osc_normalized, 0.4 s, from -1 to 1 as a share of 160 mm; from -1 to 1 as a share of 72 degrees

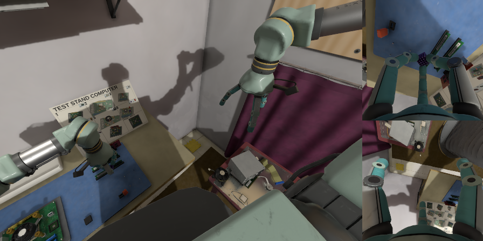R 340 -397 1145, 0 0 -100, 0 100 0, 142, tips 0 -82 147, 71 41 147, -71 41 147. L 493 116 896, 0 0 -100, 30 95 0, 20, tips 0 17 145, 16 -9 146, -16 -9 146. Base. Camera 99 -37 1475, 63 -30 -71, -43 -90 0

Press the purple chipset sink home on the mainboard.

[-0.001, 0.002, 0.001, 0.000, 0.000, 0.000, -1.00, 0.000, 0.000, 0.000, 0.000, 0.000, 0.000, 0.000, 0.000, 0.000, -0.208, 0.446, 0.024, 0.000, -0.004, -0.606, 0.93, 0.000, 0.000, 0.000, 0.000, 0.000, 0.000, 0.000, 0.000, 0.000, 0.000, 0.000, 0.000]
